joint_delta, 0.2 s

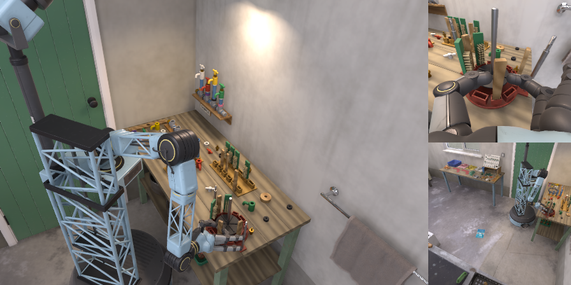R joints 100 60 -17 113 89 93 -85, 80 -589 125, 93 -29 -21, -29 -96 4, 27, tips 0 -27 157, 30 124 157, 0 24 161, -30 125 157. Torso joints 527. Base. Camera -801 -874 1291, 75 29 -59, 39 -92 5

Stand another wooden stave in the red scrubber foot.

R504498497499495503502501t500500500i500500500m500500500r500500500 B500500500
